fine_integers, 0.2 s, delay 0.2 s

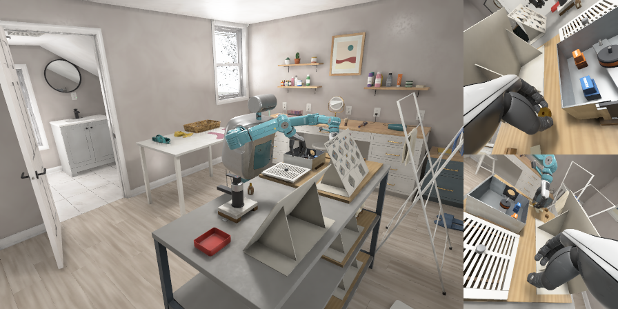R 550 -210 193, 0 0 -100, 40 92 0, 27, tips 15 26 125, 21 68 126, 5 68 126. L 583 206 95, 0 -1 -100, -51 86 -1, 18, tips 15 -29 124, 22 -62 125, 4 -62 125. Base. Camera 1250 -1461 665, -66 68 -32, 73 69 -4
55027,-20988,19327,-6452,-30724,-6,2734,1535,2570,12477,2131,6777,12565,452,6831,12585,58333,20568,9495,8382,-30266,93,1785,1518,-2925,12437,2152,-6188,12544,363,-6231,12533,0,0,0

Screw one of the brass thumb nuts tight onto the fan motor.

55001,-20989,19265,-6455,-30719,-6,2735,1524,2575,12479,2129,6695,12560,454,6864,12584,53373,19008,13555,1476,-31369,89,294,1718,-4525,11937,2053,-5188,12243,415,-5810,12412,-7,-4,-1
